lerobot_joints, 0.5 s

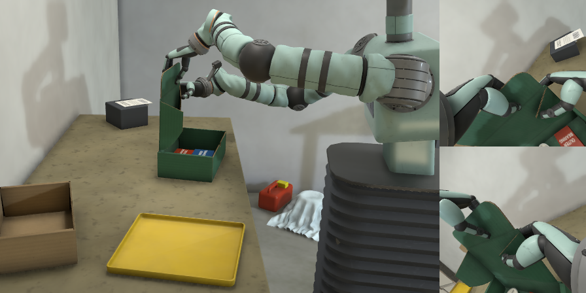R joints 48 35 -23 83 105 -39 48, 632 -76 184, -1 99 -14, 100 1 0, 21, tips 13 25 103, 18 56 105, 3 60 105. L joints 101 22 -64 69 77 -98 98, 637 -53 236, 14 0 -99, -99 -1 -14, 0, tips 12 -35 104, 18 -44 105, 2 -45 105. Torso joints 220. Base. Camera 307 1300 537, 13 -93 -34, -99 -15 4
{"right_j1.pos": 47.8, "right_j2.pos": 35.0, "right_j3.pos": -22.5, "right_j4.pos": 82.7, "right_j5.pos": 105.4, "right_j6.pos": -38.8, "right_j7.pos": 48.2, "right_grip.pos": 26, "right_thumb_x.pos": 12.8, "right_thumb_y.pos": 24.6, "right_thumb_z.pos": 103.2, "right_index_x.pos": 17.7, "right_index_y.pos": 56.0, "right_index_z.pos": 104.6, "right_middle_x.pos": 3.5, "right_middle_y.pos": 60.3, "right_middle_z.pos": 104.6, "left_j1.pos": 100.8, "left_j2.pos": 21.6, "left_j3.pos": -64.3, "left_j4.pos": 68.6, "left_j5.pos": 77.4, "left_j6.pos": -97.7, "left_j7.pos": 97.8, "left_grip.pos": 0, "left_thumb_x.pos": 12.3, "left_thumb_y.pos": -34.7, "left_thumb_z.pos": 103.8, "left_index_x.pos": 18.0, "left_index_y.pos": -43.8, "left_index_z.pos": 104.7, "left_middle_x.pos": 1.5, "left_middle_y.pos": -44.5, "left_middle_z.pos": 104.6, "t1.pos": 220.3, "forward.pos": 0.0, "left.pos": 0.0, "turn_left.pos": 0.0}

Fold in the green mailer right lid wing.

{"right_j1.pos": 47.8, "right_j2.pos": 35.1, "right_j3.pos": -22.5, "right_j4.pos": 82.9, "right_j5.pos": 105.2, "right_j6.pos": -38.7, "right_j7.pos": 48.4, "right_grip.pos": 0, "right_thumb_x.pos": 14.3, "right_thumb_y.pos": 36.0, "right_thumb_z.pos": 100.9, "right_index_x.pos": 17.7, "right_index_y.pos": 49.2, "right_index_z.pos": 103.3, "right_middle_x.pos": 3.5, "right_middle_y.pos": 54.9, "right_middle_z.pos": 103.6, "left_j1.pos": 100.9, "left_j2.pos": 21.4, "left_j3.pos": -64.3, "left_j4.pos": 68.4, "left_j5.pos": 77.4, "left_j6.pos": -97.8, "left_j7.pos": 97.8, "left_grip.pos": 0, "left_thumb_x.pos": 15.7, "left_thumb_y.pos": -60.2, "left_thumb_z.pos": 90.2, "left_index_x.pos": 16.4, "left_index_y.pos": -27.2, "left_index_z.pos": 96.2, "left_middle_x.pos": 3.9, "left_middle_y.pos": -34.2, "left_middle_z.pos": 99.1, "t1.pos": 220.1, "forward.pos": 0.0, "left.pos": 0.1, "turn_left.pos": 0.0}
